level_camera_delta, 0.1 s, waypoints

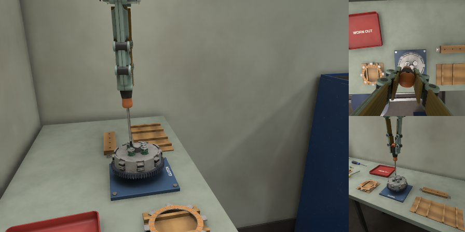R -112 118 624, 0 100 0, -6 0 100, 31. Base. Camera 395, 0 32 95, 100 0 0

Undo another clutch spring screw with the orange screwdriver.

R500500502500541500491 B500500500
